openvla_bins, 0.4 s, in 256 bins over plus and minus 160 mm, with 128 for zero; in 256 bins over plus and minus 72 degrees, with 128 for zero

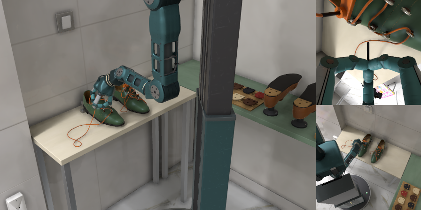R -282 9 1686, -43 78 45, 65 62 -45, 0, tips 0 -7 138, 7 4 138, -7 4 136. Base. Camera 934, -1 -87 -49

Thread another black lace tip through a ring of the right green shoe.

154 129 148 119 143 147 0 128 128 128 128 128 128 128 128 128 128 128 128
